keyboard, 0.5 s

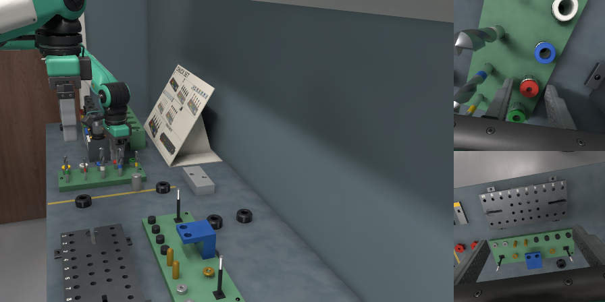R -266 234 670, 0 100 0, -40 0 92, 110. L -318 518 1163, -1 100 0, -55 0 83, 42. Base. Camera 568, 2 38 93, 100 -6 0

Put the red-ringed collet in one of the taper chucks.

L> a1 x42
